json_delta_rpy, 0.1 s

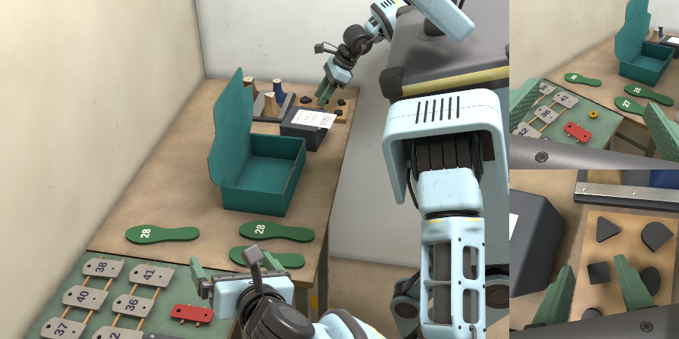R 391 -443 69, 49 19 -85, 38 -93 1, 43. L 347 467 284, 59 -77 -25, -80 -54 -26, 110. Base. Camera 82 1049 934, 28 -76 -59, -95 -29 -8

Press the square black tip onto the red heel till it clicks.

{"right": {"position": {"x": 0.6, "y": 0.7, "z": -9.0}, "grip": 0.34}}
